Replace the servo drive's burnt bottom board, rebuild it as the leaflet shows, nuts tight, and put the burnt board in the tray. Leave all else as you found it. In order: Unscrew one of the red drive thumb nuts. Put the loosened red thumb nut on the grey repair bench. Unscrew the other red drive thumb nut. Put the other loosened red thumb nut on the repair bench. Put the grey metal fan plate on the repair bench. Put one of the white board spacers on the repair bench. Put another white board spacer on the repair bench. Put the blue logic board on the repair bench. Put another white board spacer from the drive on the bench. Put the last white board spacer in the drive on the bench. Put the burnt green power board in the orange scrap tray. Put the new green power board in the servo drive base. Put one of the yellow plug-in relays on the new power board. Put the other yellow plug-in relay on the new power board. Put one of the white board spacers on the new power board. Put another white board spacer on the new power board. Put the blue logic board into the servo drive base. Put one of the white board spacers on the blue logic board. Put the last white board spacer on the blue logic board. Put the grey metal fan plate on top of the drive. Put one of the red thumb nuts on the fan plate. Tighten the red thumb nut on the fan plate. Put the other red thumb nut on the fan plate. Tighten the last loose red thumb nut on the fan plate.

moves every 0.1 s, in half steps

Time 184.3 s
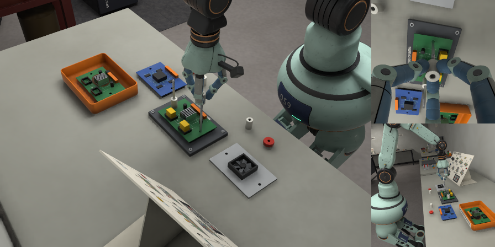C545 R510649421500600500404500471013t500486646i512507646m487508646e569537464

R501510498
R498508499
R498506499
R500506500
R500508500
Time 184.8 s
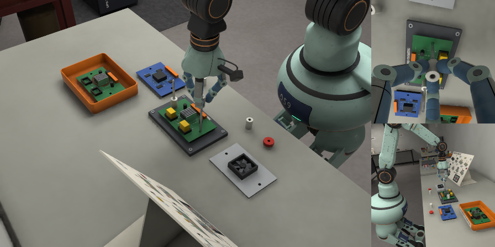C545 R510651421499600500404500471013t500486646i512507646m487508646e568538463

R500506500
hold
hold
R500522500
R500544500
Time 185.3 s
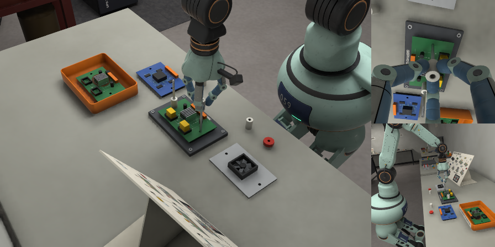C545 R510655421500600500404500471013t500486646i512507646m487508646e566539462

R500554500
R500560500
R500560500
R500558500
R500546500
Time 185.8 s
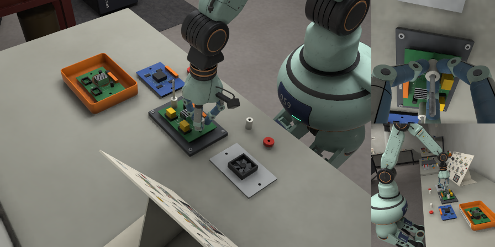C545 R510671421500600501404500471013t500486646i512507646m487508646e558544457

R500530500
R500514500
hold
hold
R500500500i491494495m508495496
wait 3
R500500500
hold
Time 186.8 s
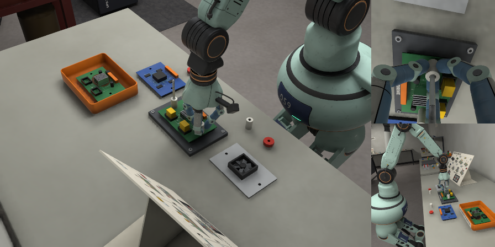C545 R510673421500600500404500471013t500486646i512506646m486507646e557545455

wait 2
Rt500505498i494496497m506496498
Rt500502499i498499499m502499499
Rt500499500i501501500m499501500
Rt500496500i503502500m497502500
Rt500494500i506503500m495503500
Rt500486500i514508500m488507500
Rt500489500i511507500m491505500
hold
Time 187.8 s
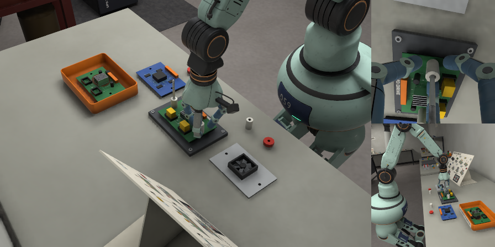C545 R510673421500600500404500471038t500473646i523513646m477513646e556545455

Ri503502501
Rt500499501m499501501
R500496500
R500480500
R500458500
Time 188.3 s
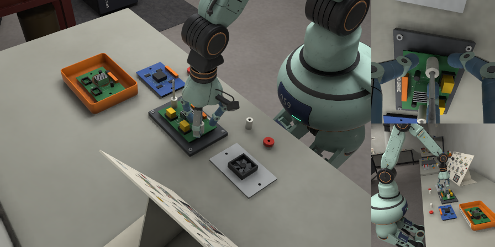C545 R510670421500600500404500471044t500470647i526515647m474515647e558544456

R500432500
R500416500
R502420501
R499434506
R488452521501498498500
